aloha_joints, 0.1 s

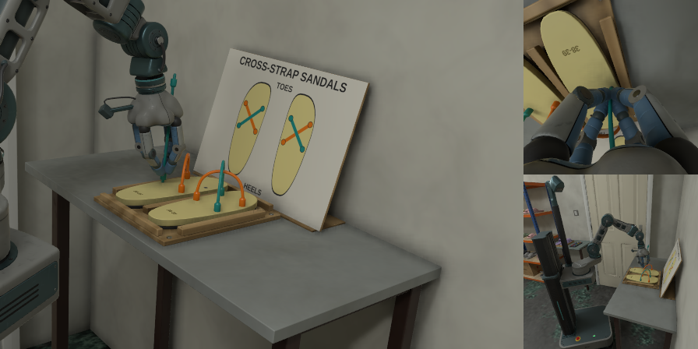R joints -35 48 24 102 9 44 -16, 607 -44 69, 12 -15 -98, 99 -7 14, 4, tips 0 -10 160, 12 0 160, 0 12 160, -12 0 160. Torso joints 530. Base. Camera -614 -606 490, 92 26 -30, 30 -95 10
[-0.609, 0.837, 0.422, 1.785, 0.163, 0.772, -0.271, 0.02, 0.000, -0.010, 0.160, 0.012, 0.000, 0.160, 0.000, 0.012, 0.160, -0.012, 0.000, 0.160, 0.530, 0.000, 0.000, 0.000]

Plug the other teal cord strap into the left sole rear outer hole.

[-0.583, 0.828, 0.454, 1.759, 0.124, 0.796, -0.267, 0.00, 0.000, -0.004, 0.157, 0.006, 0.000, 0.157, 0.000, 0.005, 0.157, -0.005, 0.000, 0.157, 0.530, 0.000, 0.000, 0.000]
